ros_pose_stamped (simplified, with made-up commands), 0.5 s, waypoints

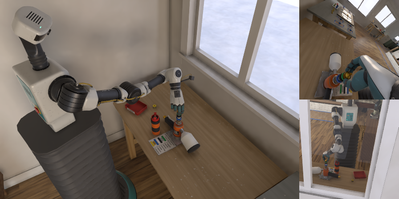R 552 -291 239, 0 0 -100, -61 -80 0, 21, tips 15 28 124, 24 64 125, 6 65 125, -10 40 66, -21 39 59. Base. Camera -225 -914 1213, 49 56 -66, 72 -69 -5
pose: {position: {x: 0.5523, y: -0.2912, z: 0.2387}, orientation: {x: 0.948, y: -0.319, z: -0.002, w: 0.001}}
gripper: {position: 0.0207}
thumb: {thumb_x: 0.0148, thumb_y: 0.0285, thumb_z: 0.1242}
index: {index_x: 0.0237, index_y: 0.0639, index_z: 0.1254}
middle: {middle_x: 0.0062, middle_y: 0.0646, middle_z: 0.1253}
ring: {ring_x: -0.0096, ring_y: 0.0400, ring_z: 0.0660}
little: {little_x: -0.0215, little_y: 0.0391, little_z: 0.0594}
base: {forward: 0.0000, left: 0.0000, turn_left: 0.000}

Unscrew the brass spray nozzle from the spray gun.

pose: {position: {x: 0.5523, y: -0.2916, z: 0.2384}, orientation: {x: 0.965, y: -0.262, z: 0.000, w: 0.001}}
gripper: {position: 0.0029}
thumb: {thumb_x: 0.0170, thumb_y: 0.0470, thumb_z: 0.1186}
index: {index_x: 0.0220, index_y: 0.0559, index_z: 0.1226}
middle: {middle_x: 0.0062, middle_y: 0.0568, middle_z: 0.1217}
ring: {ring_x: -0.0096, ring_y: 0.0400, ring_z: 0.0630}
little: {little_x: -0.0205, little_y: 0.0391, little_z: 0.0564}
base: {forward: 0.0002, left: 0.0003, turn_left: 0.000}
